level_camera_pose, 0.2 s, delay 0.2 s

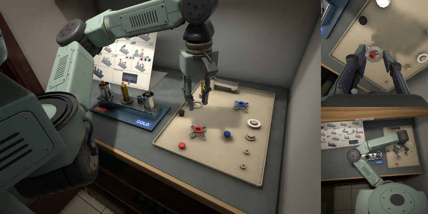R 81 298 429, 1 100 0, 98 -1 21, 36. Base. Camera 403, -5 59 81, 100 9 0
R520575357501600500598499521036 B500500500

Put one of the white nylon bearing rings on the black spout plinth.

R499567368500600500598500520032
